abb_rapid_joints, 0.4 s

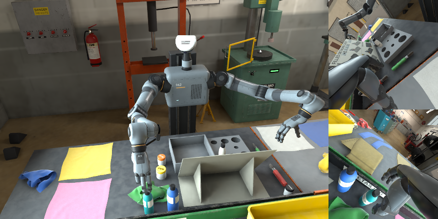R joints 62 38 -22 60 43 -77 14, 775 -320 1007, -1 0 -100, 100 1 -1, 71, tips 17 3 123, 28 90 124, 6 91 125, -13 40 67. L joints 29 67 1 78 102 -105 -83, 536 473 971, 14 1 -99, 0 100 1, 96, tips 17 13 122, 29 -106 123, 6 -107 125, -18 -107 121. Torso joints 604. Base. Camera 1510 -303 1782, -86 8 -50, 12 99 -4
T_ROB_R: MoveAbsJ [61.6,38.3,-21.7,59.9,42.6,-76.6,13.6], vmax, fine, tool0;
T_ROB_R: g_MoveTo 71.1;
T_ROB_R: Set_thumb [16.5,3.1,123.4];
T_ROB_R: Set_index [27.6,90.3,124.4];
T_ROB_R: Set_middle [5.6,91.0,124.7];
T_ROB_R: Set_ring [-13.1,39.8,66.9];
T_ROB_L: MoveAbsJ [29.5,67.3,1.1,77.5,102.0,-104.7,-83.3], vmax, fine, tool0;
T_ROB_L: g_MoveTo 96.0;
T_ROB_L: Set_thumb [16.9,12.7,122.0];
T_ROB_L: Set_index [29.1,-106.0,123.5];
T_ROB_L: Set_middle [5.6,-106.9,124.6];
T_ROB_L: Set_ring [-18.0,-107.0,121.0];
Set_torso [604.1];
Set_base [0.0,0.0,0.0];

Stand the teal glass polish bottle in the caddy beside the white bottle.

T_ROB_R: MoveAbsJ [61.2,37.1,-22.6,57.0,41.8,-72.9,13.1], vmax, fine, tool0;
T_ROB_R: g_MoveTo 71.4;
T_ROB_R: Set_thumb [16.6,3.1,123.3];
T_ROB_R: Set_index [27.8,90.2,124.4];
T_ROB_R: Set_middle [5.6,91.2,124.7];
T_ROB_R: Set_ring [-13.1,39.8,67.0];
T_ROB_L: MoveAbsJ [29.6,67.3,1.0,77.3,102.0,-104.8,-83.4], vmax, fine, tool0;
